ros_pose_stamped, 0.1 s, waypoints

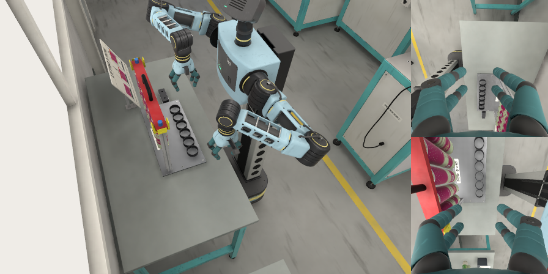R 307 -5 1212, 0 0 -100, -100 0 0, 59, tips 18 -38 131, 19 38 132, -19 38 131, -19 -38 131. L 273 349 1172, 0 -2 -100, 100 1 0, 44, tips 18 30 131, 19 -30 131, -19 -30 131, -19 31 131. Base. Camera 550 875 2079, -21 -55 -81, -93 36 0
right_pose: {position: {x: 0.3073, y: -0.0050, z: 1.2120}, orientation: {x: 0.708, y: -0.706, z: 0.001, w: 0.001}}
right_gripper: {position: 0.0593}
right_thumb: {thumb_x: 0.0183, thumb_y: -0.0376, thumb_z: 0.1313}
right_index: {index_x: 0.0186, index_y: 0.0379, index_z: 0.1316}
right_middle: {middle_x: -0.0186, middle_y: 0.0379, middle_z: 0.1309}
right_ring: {ring_x: -0.0186, ring_y: -0.0380, ring_z: 0.1310}
left_pose: {position: {x: 0.2727, y: 0.3487, z: 1.1722}, orientation: {x: 0.703, y: 0.711, z: -0.009, w: 0.009}}
left_gripper: {position: 0.0444}
left_thumb: {thumb_x: 0.0184, thumb_y: 0.0304, thumb_z: 0.1310}
left_index: {index_x: 0.0186, index_y: -0.0302, index_z: 0.1308}
left_middle: {middle_x: -0.0186, middle_y: -0.0304, middle_z: 0.1309}
left_ring: {ring_x: -0.0186, ring_y: 0.0307, ring_z: 0.1309}
base: {forward: 0.0000, left: 0.0000, turn_left: 0.000}

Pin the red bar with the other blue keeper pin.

finished: true
